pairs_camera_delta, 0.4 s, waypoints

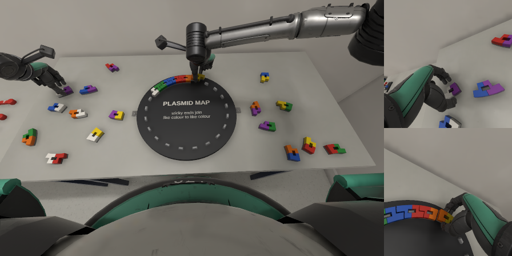R 20 -210 549, -1 44 90, 25 -87 43, 24, tips 15 27 124, 24 66 126, 6 66 125, -10 42 56, -22 42 51. L -510 -158 536, -1 45 89, 52 77 -38, 45, tips 15 -17 124, 24 -77 125, 7 -76 125, -10 -40 66, -21 -39 60. Base. Head -2 58. Camera 443, 0 -44 -90

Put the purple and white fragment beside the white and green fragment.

R: position x=+0 y=+4 z=+8 grip=-15 thumb thumb_x=+2 thumb_y=+23 thumb_z=-7 index index_x=-2 index_y=-13 index_z=-4 middle middle_x=+0 middle_y=-12 middle_z=-5 ring ring_x=+0 ring_y=+0 ring_z=+0 little little_x=+0 little_y=+0 little_z=+0 | L: position x=+0 y=+5 z=+10 rotation rx=+0.0 ry=+0.0 rz=+0.0 grip=-3 thumb thumb_x=+0 thumb_y=-1 thumb_z=+1 index index_x=+0 index_y=+2 index_z=+0 middle middle_x=+0 middle_y=+2 middle_z=+0 ring ring_x=+0 ring_y=+0 ring_z=-1 little little_x=+0 little_y=+0 little_z=+0 | base forward=+0 left=+0 turn_left=+0.0
